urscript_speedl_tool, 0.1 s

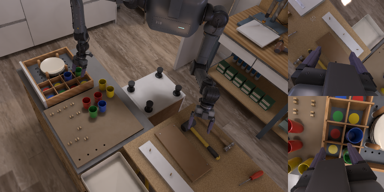R -331 1305 1215, -19 94 -28, -83 0 56, 72. L 418 1087 672, -11 87 -49, -98 0 22, 94. Camera 1443, 9 78 62, 99 -11 0

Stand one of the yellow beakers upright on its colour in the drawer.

speedl(in_tool([-0.113, -0.205, -0.044, -0.16, 0.03, 0.51]), a=5) # right
rq_move(59) # right
speedl(in_tool([0.000, 0.001, 0.000, 0.00, 0.00, 0.00]), a=5) # left
rq_move(0) # left
